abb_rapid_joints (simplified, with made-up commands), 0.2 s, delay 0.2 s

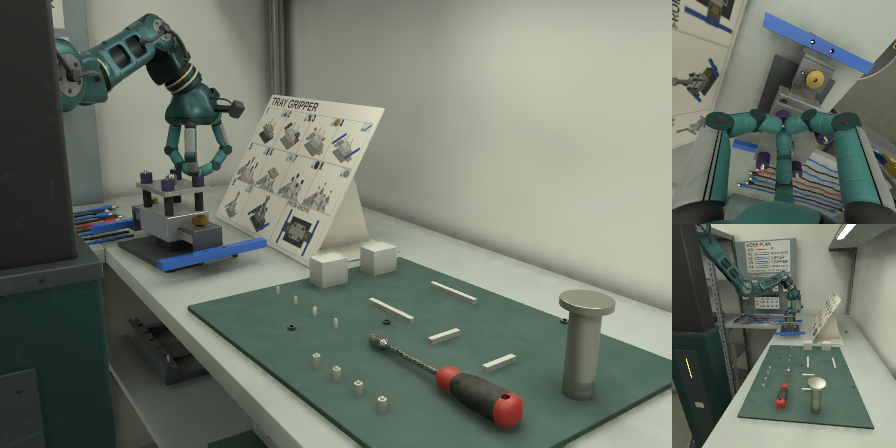R joints 47 28 80 -26 -77 -140, 384 -402 147, 0 0 -100, -1 100 0, 5, tips 0 -11 138, 9 5 137, -10 6 138. Torso joints 842. Base. Camera -711 -10 361, 82 -51 -26, -53 -85 0
MoveAbsJ [47.5,27.6,80.3,-26.1,-77.1,-139.6], v10, fine, tool0;
g_MoveTo 5.3;
Set_thumb [0.0,-11.4,137.5];
Set_index [8.6,5.0,137.2];
Set_middle [-10.1,5.8,137.6];
Set_torso [842.5];
Set_base [0.0,0.0,0.0];

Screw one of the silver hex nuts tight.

MoveAbsJ [47.5,27.9,79.6,-26.7,-77.9,-137.6], v20, fine, tool0;
g_MoveTo 0.0;
Set_thumb [0.0,-5.4,132.8];
Set_index [0.8,0.5,130.8];
Set_middle [-1.8,0.7,130.9];
Set_base [0.1,0.0,0.0];
